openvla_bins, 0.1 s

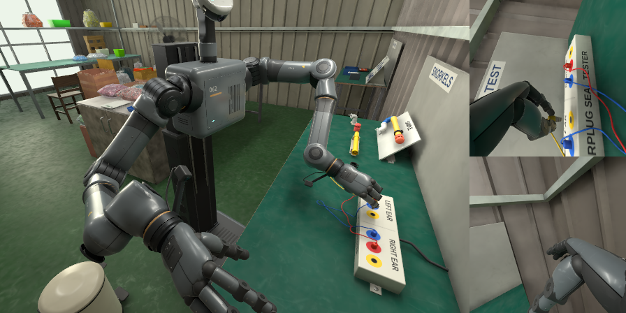R 23 180 317, 86 46 24, 16 20 -97, 96, tips 17 -13 122, 29 106 123, 6 107 125, -18 107 121. L 428 138 669, 78 56 27, -20 -18 96, 1, tips 17 -33 123, 24 -57 125, 6 -44 67, -13 -41 60. Base. Camera 559, 0 -86 -51

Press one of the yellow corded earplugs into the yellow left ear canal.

128 128 128 128 128 128 255 128 128 128 128 128 128 128 128 128 128 128 128 130 132 130 133 127 129 0 128 128 128 128 128 128 128 128 128 128 128 128 128 128 128
